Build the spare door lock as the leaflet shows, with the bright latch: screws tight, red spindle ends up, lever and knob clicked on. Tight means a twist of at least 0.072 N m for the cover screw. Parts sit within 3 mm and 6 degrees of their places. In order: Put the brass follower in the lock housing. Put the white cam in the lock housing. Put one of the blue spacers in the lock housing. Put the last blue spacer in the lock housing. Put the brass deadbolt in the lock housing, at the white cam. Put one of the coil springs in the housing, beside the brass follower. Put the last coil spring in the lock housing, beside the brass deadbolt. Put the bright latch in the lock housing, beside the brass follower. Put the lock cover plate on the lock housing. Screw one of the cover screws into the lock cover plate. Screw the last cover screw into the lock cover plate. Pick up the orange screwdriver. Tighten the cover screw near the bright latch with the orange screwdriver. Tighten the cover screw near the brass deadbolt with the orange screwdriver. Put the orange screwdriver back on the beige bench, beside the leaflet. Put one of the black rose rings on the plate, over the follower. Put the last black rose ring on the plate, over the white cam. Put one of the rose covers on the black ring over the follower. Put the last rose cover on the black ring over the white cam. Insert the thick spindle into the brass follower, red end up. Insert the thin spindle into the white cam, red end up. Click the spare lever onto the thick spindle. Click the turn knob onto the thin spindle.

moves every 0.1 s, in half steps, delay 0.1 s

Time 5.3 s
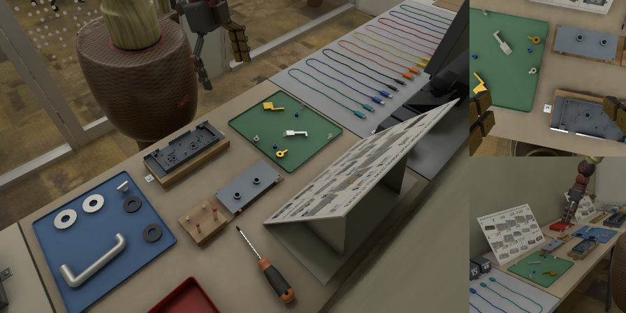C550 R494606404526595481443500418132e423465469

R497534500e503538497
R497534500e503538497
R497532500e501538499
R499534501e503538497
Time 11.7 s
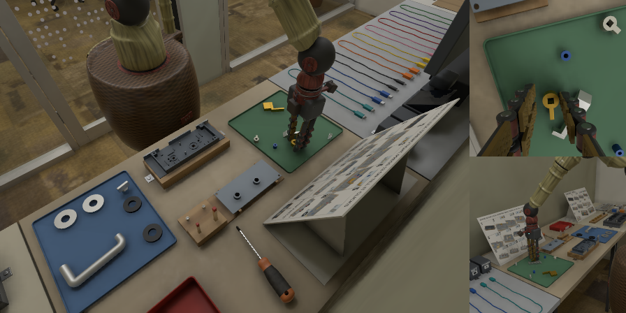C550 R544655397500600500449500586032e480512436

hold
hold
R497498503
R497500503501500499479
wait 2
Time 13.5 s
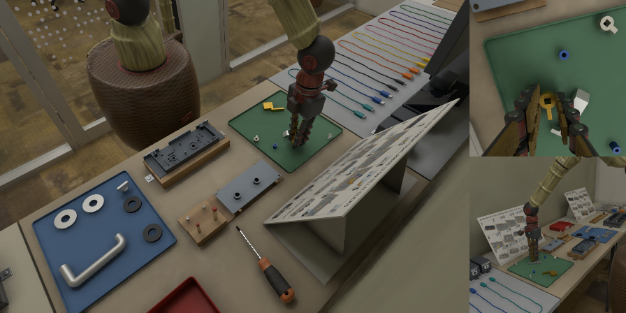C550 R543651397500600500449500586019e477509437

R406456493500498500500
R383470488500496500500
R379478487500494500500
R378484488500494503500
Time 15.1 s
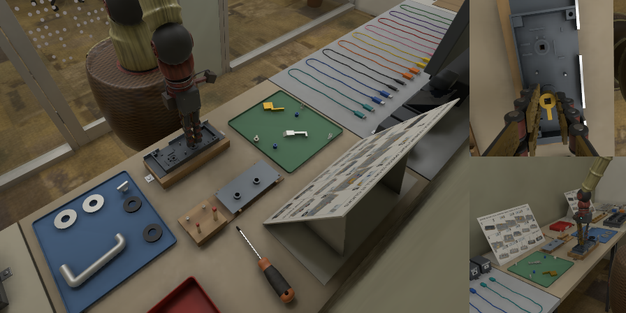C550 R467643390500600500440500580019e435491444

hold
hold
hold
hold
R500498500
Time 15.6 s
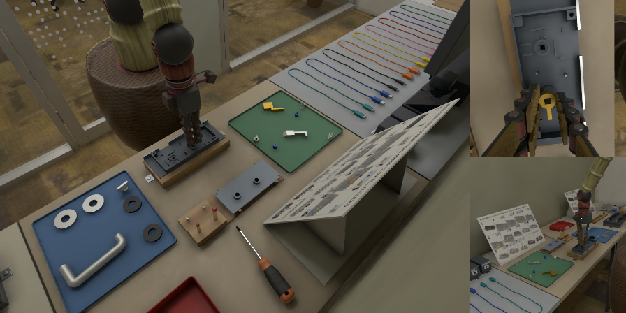C550 R467644390500600500440500580019e435491444

hold
hold
hold
R500504503507500507500
R500510503515500514500
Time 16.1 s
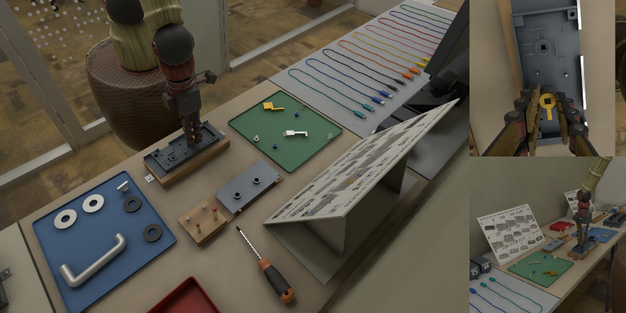C550 R467644390500600501440499580019e436491442

R501514501516500515500
R500512500513500512500
R499510501
R499506501503500500500
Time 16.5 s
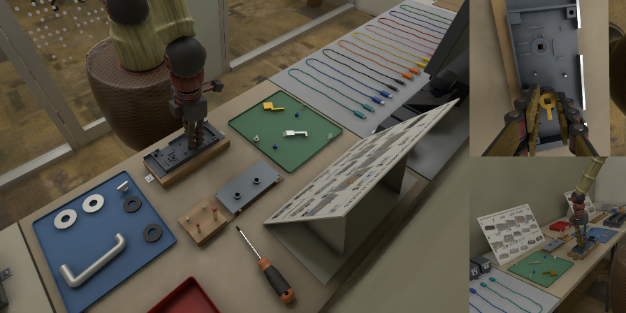C550 R467647390490599511441485579019e441495435

R500502503
R503500500
R501500501493500496500
R500500503487500491500
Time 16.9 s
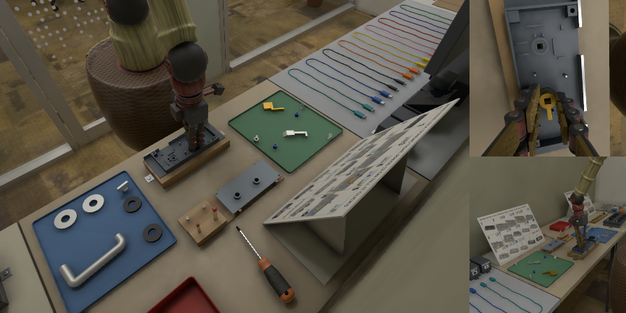C550 R467648390490599512441485579019e441495435

R497498506484500485500
R496498504484500485500
hold
R497496500497502497500
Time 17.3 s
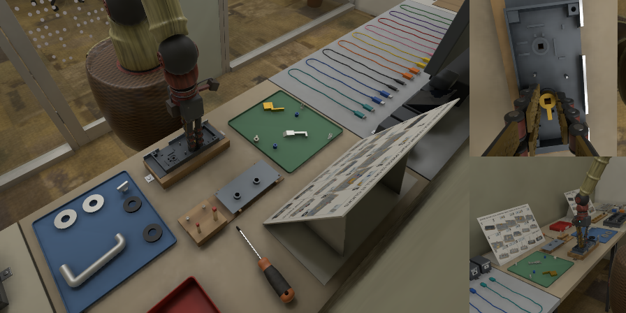C550 R467648390500600500440500580019e437493440

R499500499
R499502501
hold
hold
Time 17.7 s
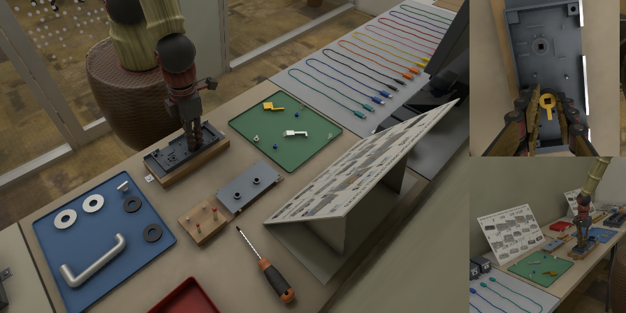C550 R467649390500600500441500581019e437493440

R499502501500500500510
R499502501500500500506
hold
hold
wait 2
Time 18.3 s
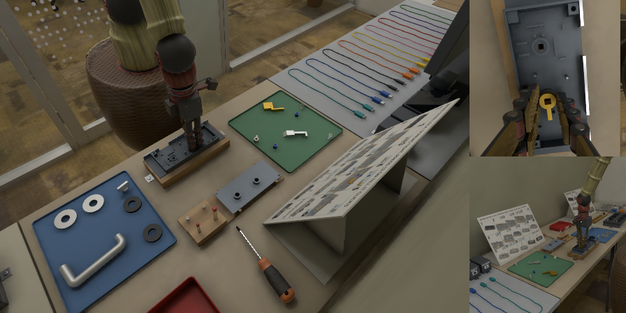C550 R467649390500600501441499581026e437493440

hold
hold
R499496501
R499492501
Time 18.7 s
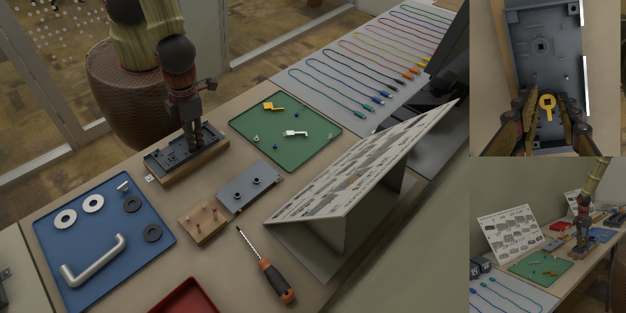C550 R467649390500600500441500581026e437493440

R499472501
R506452503499496499504
R542452511499480499500
R583470522500462500500
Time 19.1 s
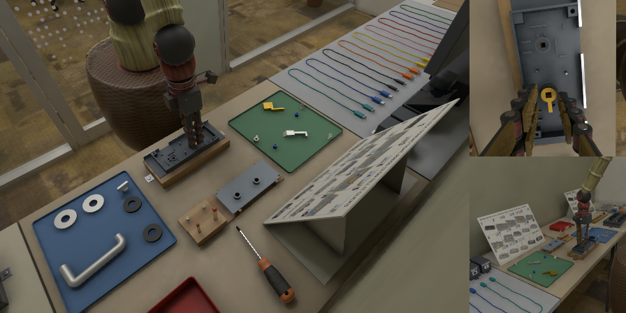C550 R470642391501600500436501577026e435490445

R610490525501450501500
R617504526501446501500
R616510527501446499500
R612512529500448497500
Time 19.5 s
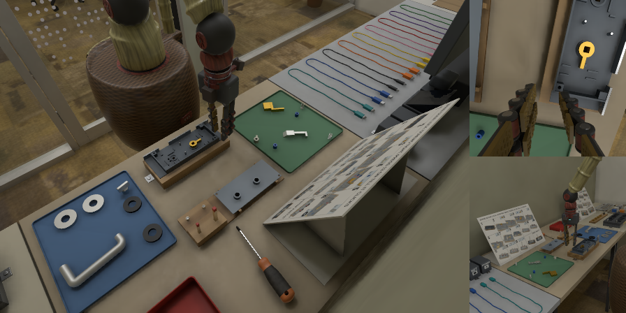C550 R494642396499600500412499548030e447493444

R602516525500452497500
R589522522501458496500
R560528514503470497500
R531530507501484499500
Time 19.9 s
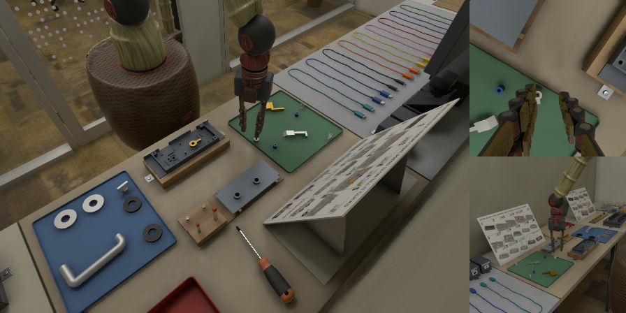C550 R513647401499600500402499521030e459498443

R511520502500492497500
hold
hold
hold
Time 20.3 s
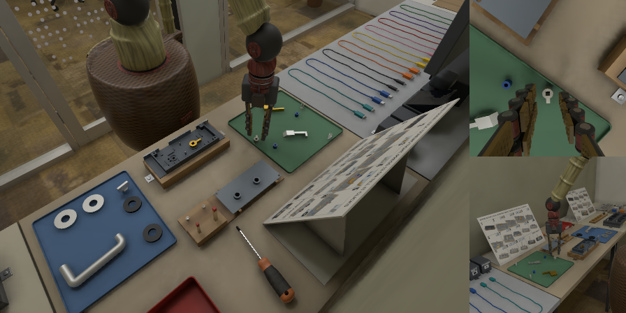C550 R514649402500600500401500517030e461499442

hold
hold
hold
hold
hold
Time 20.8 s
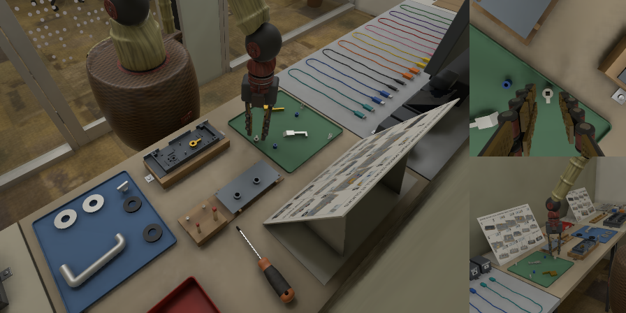C550 R515650402500600500401500517030e461499442

R496510499
R496524499500498500500
R497528500500496500500
R499520499
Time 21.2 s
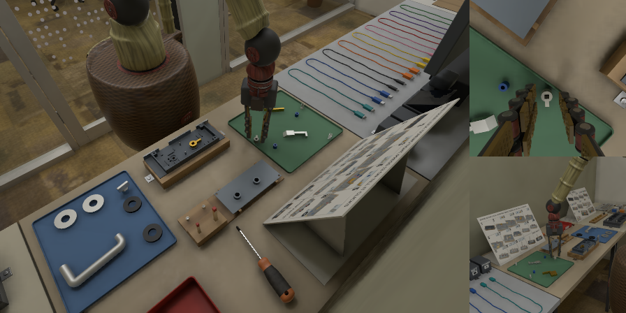C550 R514655402500600500401500515030e463502440

R499508499
hold
hold
R497498500500500500477
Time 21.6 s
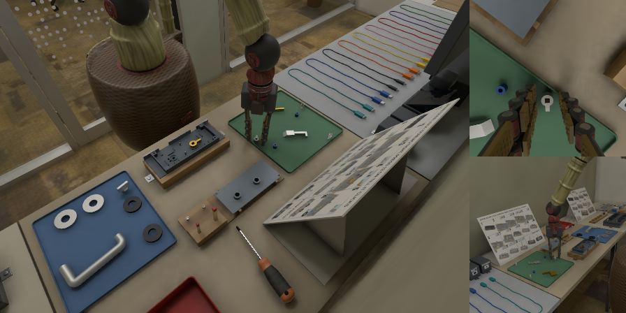C550 R514655401500600500401500515030e463502439

hold
hold
hold
hold
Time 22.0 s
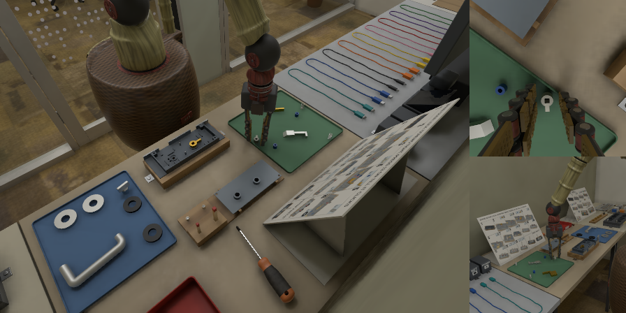C550 R514656401500600500401500515025e464503439

hold
hold
hold
hold
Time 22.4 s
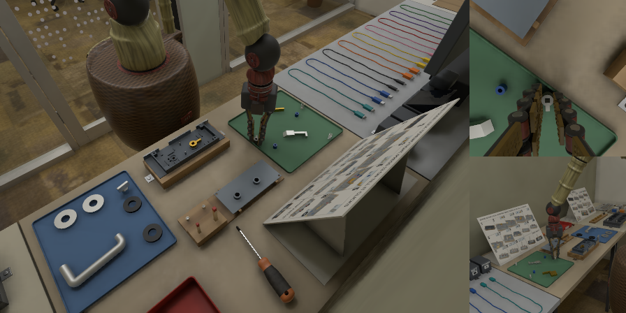C550 R514656401500600500401500515014e464503439

hold
hold
hold
R497472500
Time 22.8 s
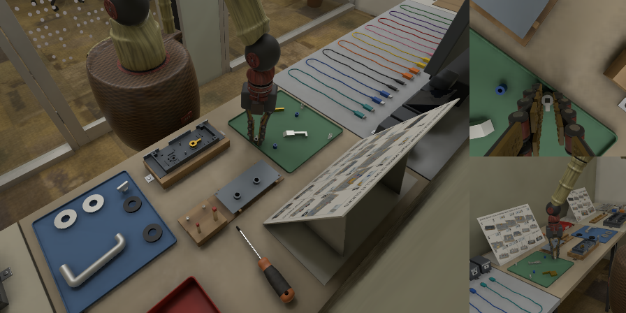C550 R514656401500600500401500515013e464503439

R493448499501494499500
R476444491501472499500
R453462484500450500500
R444478478500438500500
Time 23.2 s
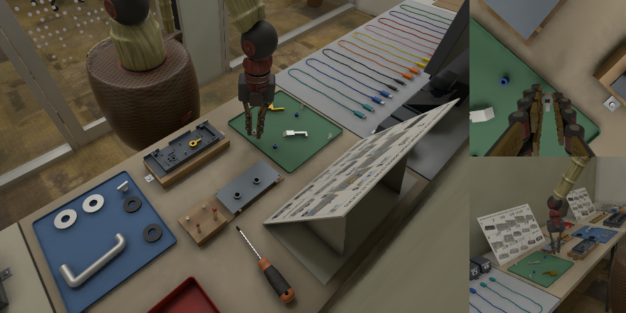C550 R510646400501600500400501496013e456497442

R441484479500434503500
R442490480500434503500
R442490480500434500500
R441490481500434500500
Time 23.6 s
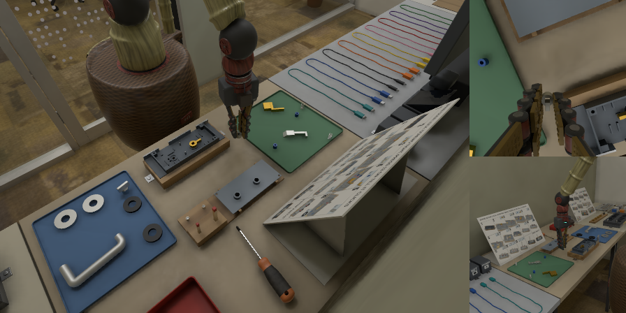C550 R498644395501600501413501450013e449495442

R442488480499434501500
R442490480499434501500
R442490480499434501500
R442490480499434501500
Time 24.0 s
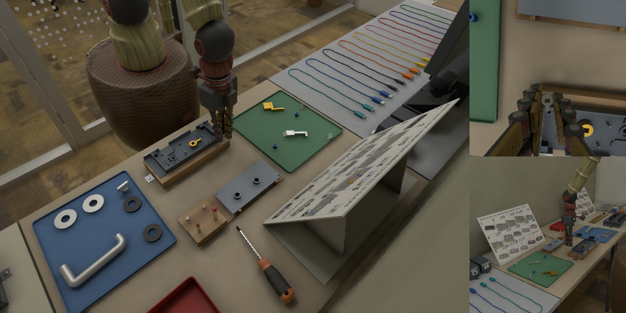C550 R486643391501600500447501415013e443493442

R444490481499434501500
R444490481500436500500
R444488481500436500500
R442488480499434501500
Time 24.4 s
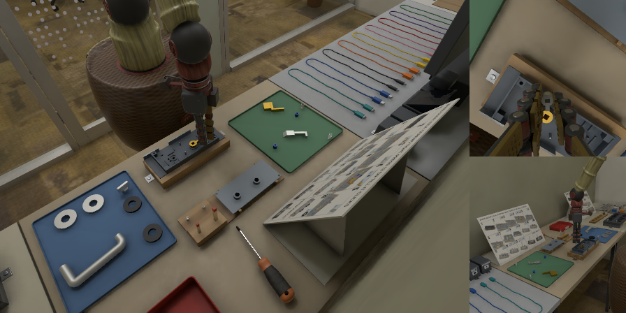C550 R474641386501600500492501400013e437491442

R442490480499434501500
R444490481499434501500
R444490481499434501500
R447494481499438501500
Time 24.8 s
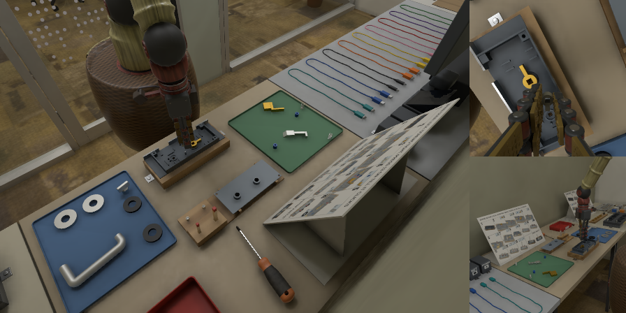C550 R462639382501600500539500408013e432490442

R451502485500444500500
R466514490500458500500
R478522494499474501500
R490518499499488501500
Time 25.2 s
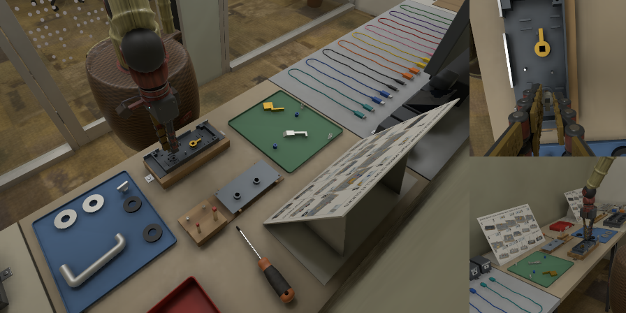C550 R454642379501600500566500425013e430491439

R497508500
hold
hold
hold
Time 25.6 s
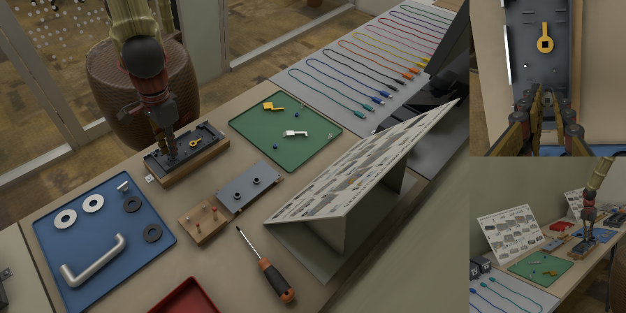C550 R454644378500600500567500426013e430492438

hold
R500498503
R500496506
hold
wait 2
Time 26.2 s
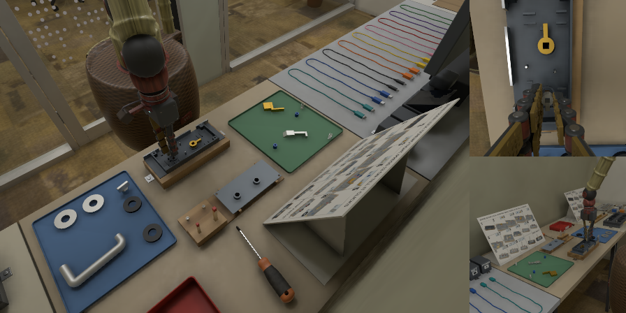C550 R454643379500600500567500426013e430492439

R500504500507500507500
R500510500515500514500
R503514497518500516500
R501512499516500512500
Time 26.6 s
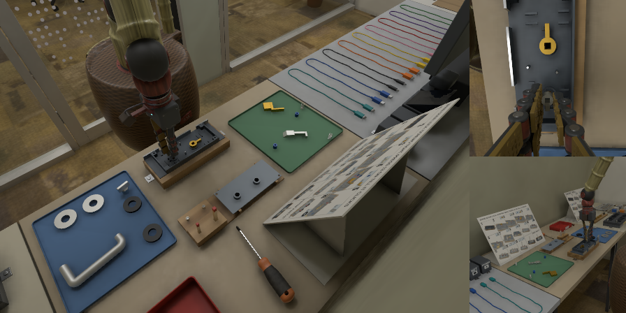C550 R454645379494600507567509426013e434495432

R499510501510498507500
R499506504
R500502503
R503500500
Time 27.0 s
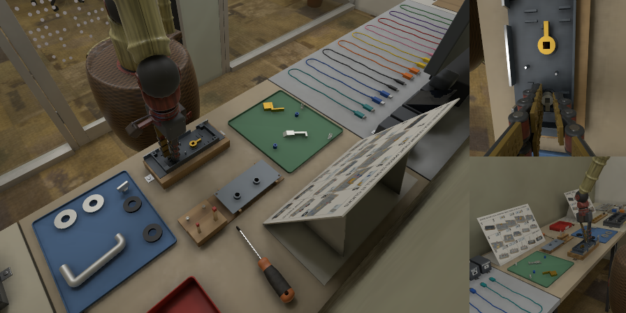C550 R454648378490599513567517427013e436497428

R501500501491500495500
R499498504485500489500
R497496506482500484500
R497496506484500485500
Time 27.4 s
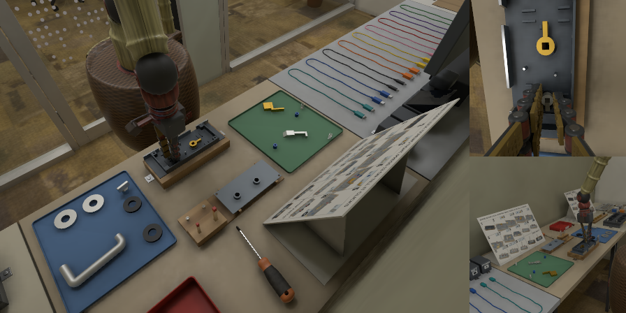C550 R454648379495600506567508427013e433495433

R497498503490502491500
hold
R499500501
R499502501
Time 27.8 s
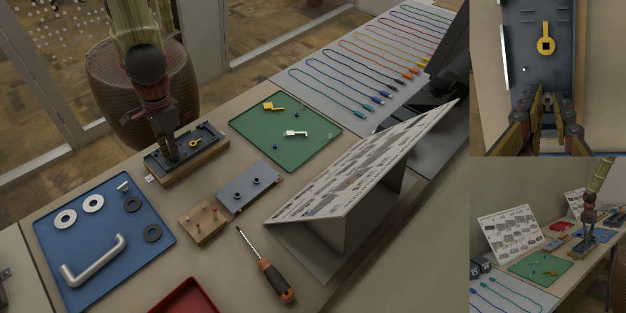C550 R454648379501600500567500426013e432494435

hold
hold
R499500504500500500510
R499500504500500500505
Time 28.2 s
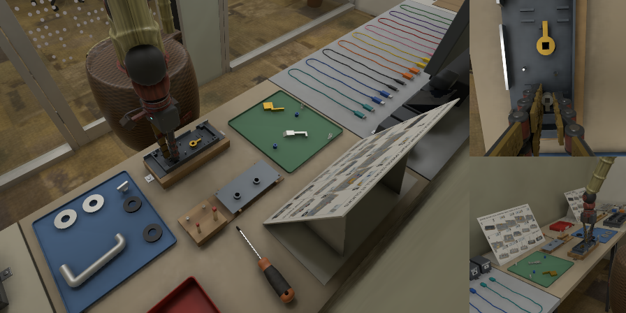C550 R454648379501600500567500426013e432494435

hold
hold
hold
R499498501
hold
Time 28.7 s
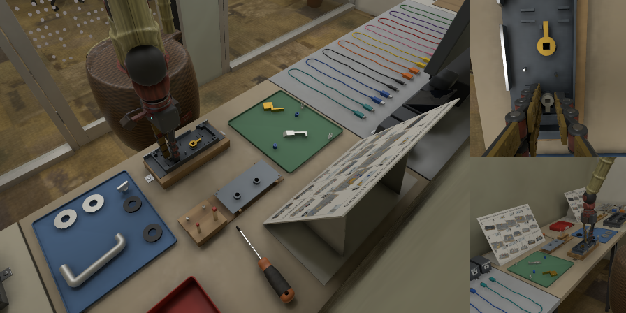C550 R454649379501600500567500426018e432494435

hold
R499472501
R506448503500502500508
R544448511499516499500
R586470522500534500500
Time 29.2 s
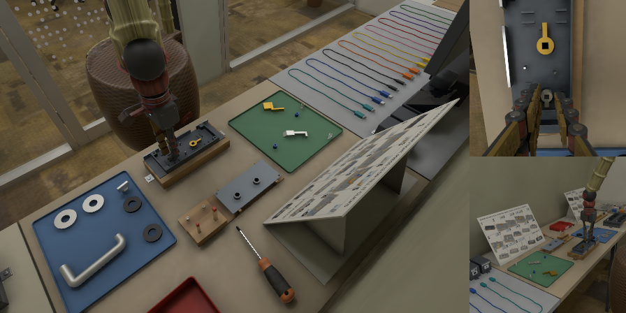C550 R455642379501600500566499425018e431491440

R613488525501544501500
R621500524501546501500
R620506526501548499500
R619506527500548497500
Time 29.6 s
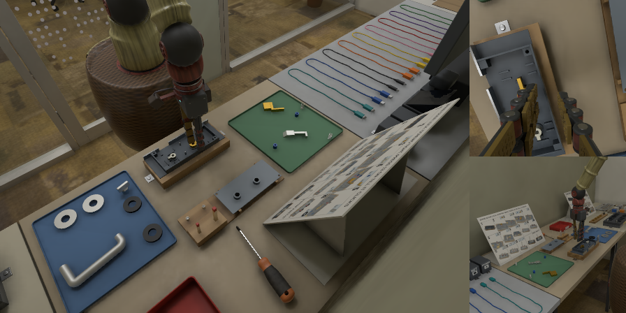C550 R479641384499600500539500408026e442493440

R619506527500548497500
R619506527500546497500
R619508524501546499500
R616508525501546499500
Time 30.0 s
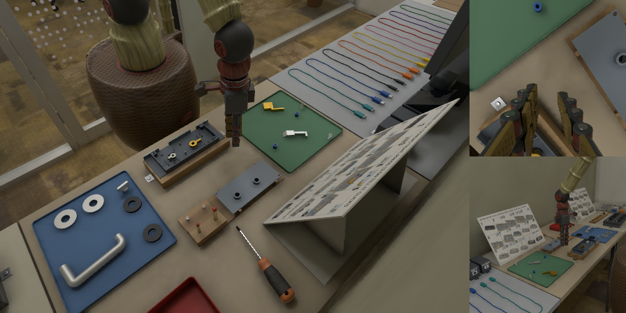C550 R504642390499600499506499400026e455497439

R606514524500544497500
R592520521500538497500
R563526514500526497500
R534528507501514496500
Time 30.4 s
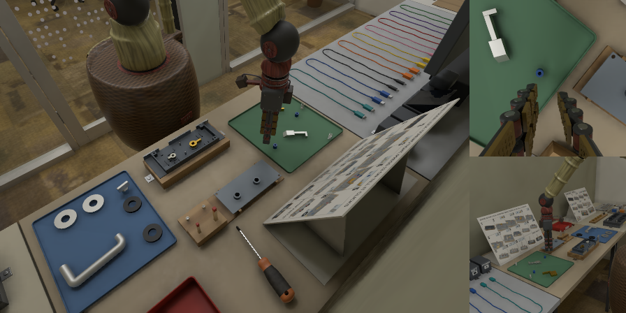C550 R526646394499600499476499403026e467503438

R511518502
R501504499500502497500
hold
hold
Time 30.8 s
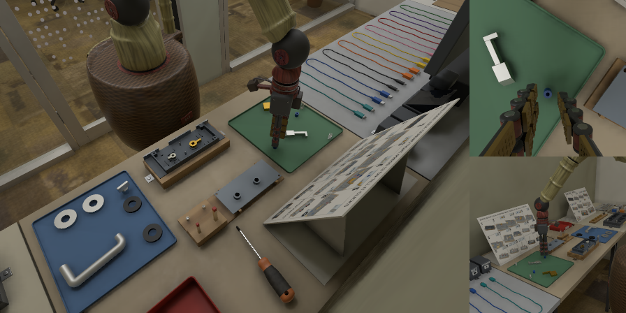C550 R529650395500600500472500404026e469505437

hold
R497498500
R496498499
hold
R496498499
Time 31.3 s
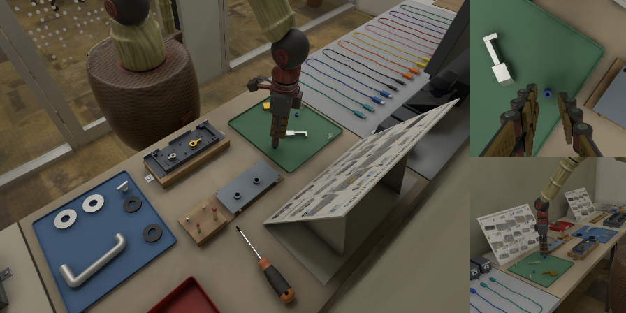C550 R529650395500600500472500404026e469505437

hold
hold
hold
R497510500
R497522500
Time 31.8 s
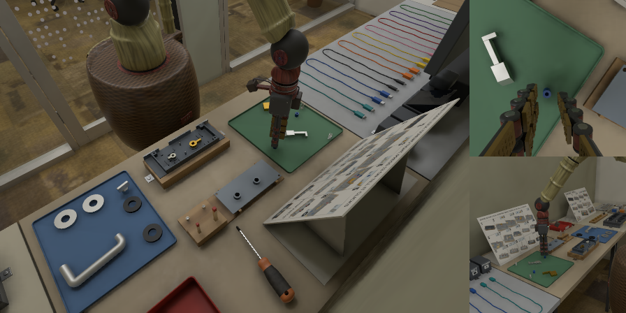C550 R529651395500600500472500404026e469505437

R497526500
R497520500
R497510500
R497502500
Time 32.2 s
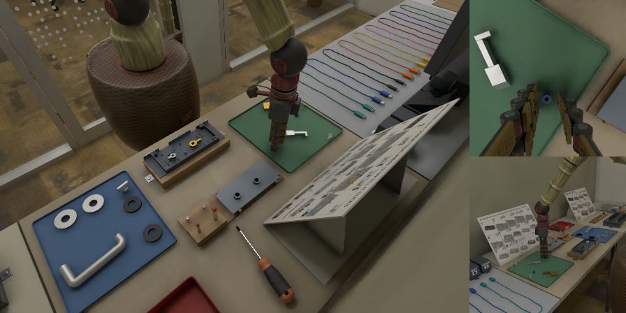C550 R528656395500600500472500404026e471508435

hold
R497496500500500500474
hold
hold
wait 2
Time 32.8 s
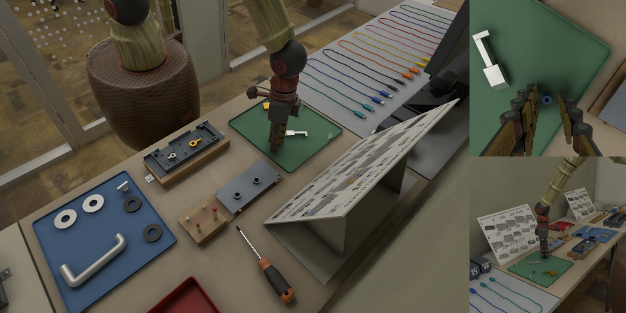C550 R528656395500600500472500404023e471508435

hold
hold
hold
hold
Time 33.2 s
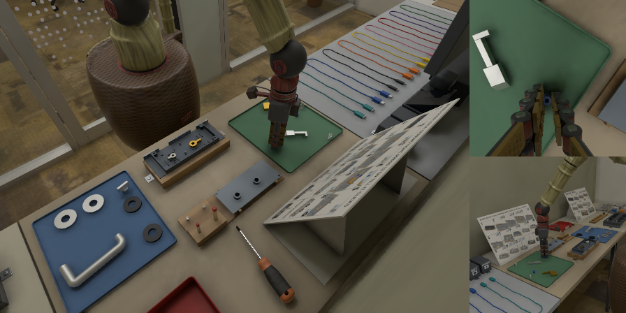C550 R528656395500600500472500404009e471508435

hold
hold
hold
R496472499
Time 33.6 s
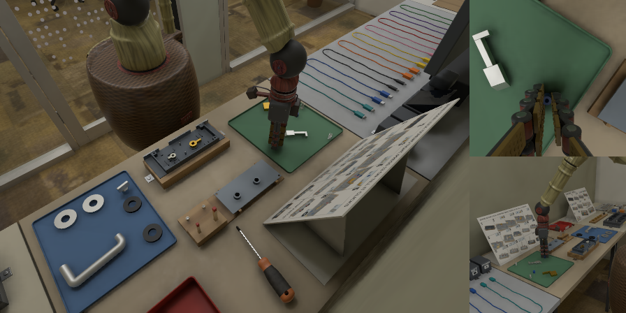C550 R528656395500600500472500404008e471508435

R486446498
R446440491500502500500
R403456484501504501500
R380470477501504499500
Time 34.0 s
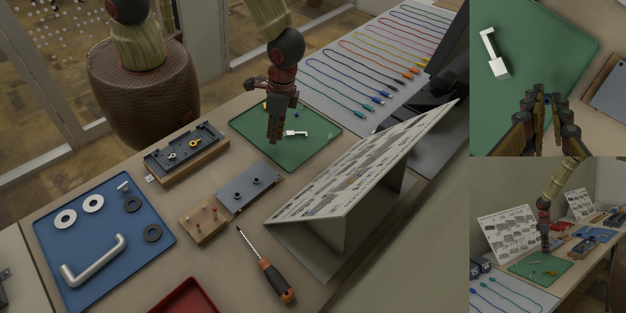C550 R518646393501600500471500404008e461500438

R374478477500506500500
R373484479500506503500
R374484477
R374484477500504503500
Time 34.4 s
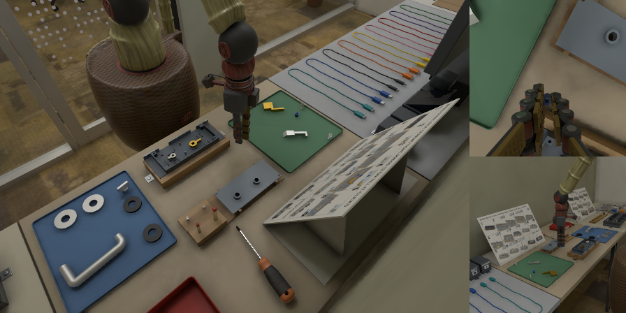C550 R495643389502600500468500405008e446494440

R376484479500506503500
R384488481499506504500
R396496483499504504500
R426510489
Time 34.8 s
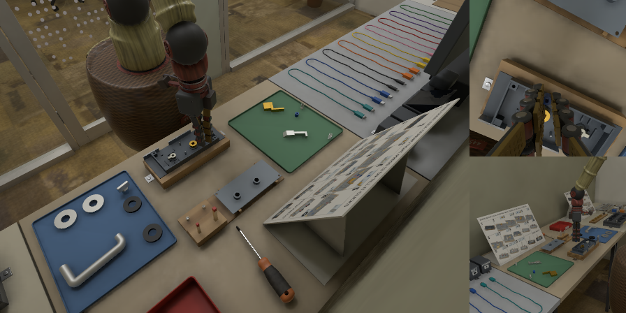C550 R468640383501600500464500407008e434491442

R456518492500502503500
R480516495
R493508499
R497502503
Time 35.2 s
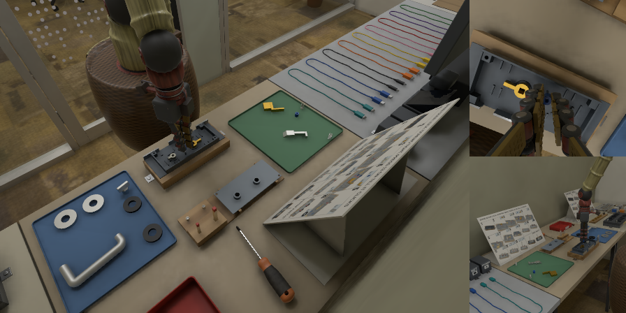C550 R462644382500600500464500407008e433492440

R499500504
hold
hold
hold
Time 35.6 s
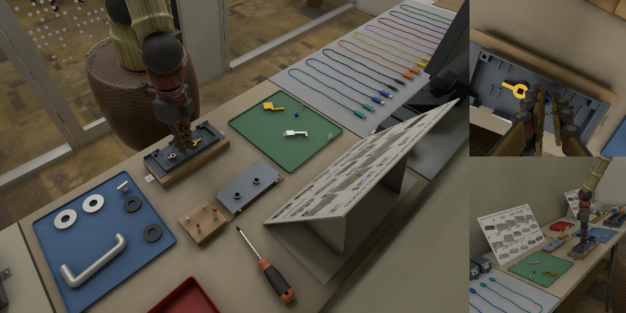C550 R462644382500600500464500407008e434492439

hold
hold
R500496503
hold
R500496503
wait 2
R499506501
R499512501499500499500
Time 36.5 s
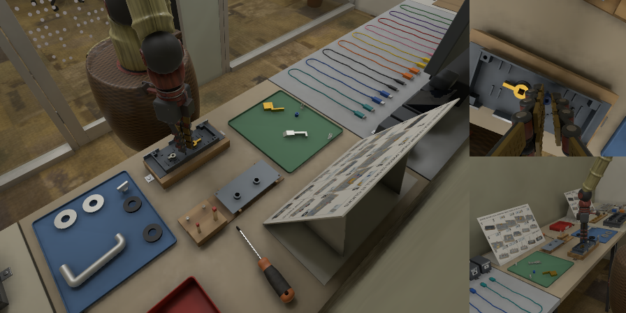C550 R462644382500600500464500407008e434492439

R499510501
hold
hold
R500496500
